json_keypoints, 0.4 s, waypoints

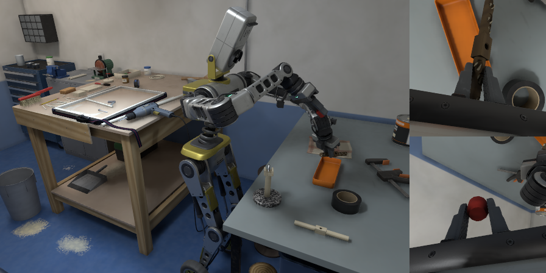R 526 -54 448, 68 28 -68, -66 64 -39, 31. L 531 169 173, 14 45 -88, 91 -40 -6, 18. Base. Camera 794 -1154 845, -54 73 -42, 81 58 -3
{"right": {"points": [444.9, -88.5, 529.8, 542.8, -70.8, 458.1, 509.4, -38.2, 438.4]}, "left": {"points": [514.8, 114.8, 278.9, 548.8, 160.8, 171.7, 513.6, 176.2, 174.0]}, "base": [0.0, 0.0, 0.000]}

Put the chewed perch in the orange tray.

{"right": {"points": [444.9, -88.6, 529.8, 532.7, -61.0, 452.1, 519.5, -48.2, 444.4]}, "left": {"points": [499.6, 161.0, 184.2, 529.0, 239.2, 97.4, 509.2, 241.3, 94.9]}}
